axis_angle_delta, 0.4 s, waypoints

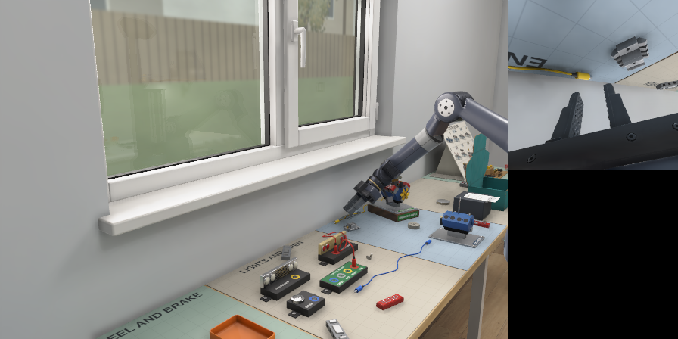R 715 5 819, 45 60 -66, -80 60 0, 30. Base. Camera -47 1392 1327, 65 -73 -22, -75 -66 -2

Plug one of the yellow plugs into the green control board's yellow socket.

position: 3.5 2.1 -4.0; rotation: 0.30 0.91 -0.27 0.1; gripper: 2.7
base: 0.0 0.0 0.0
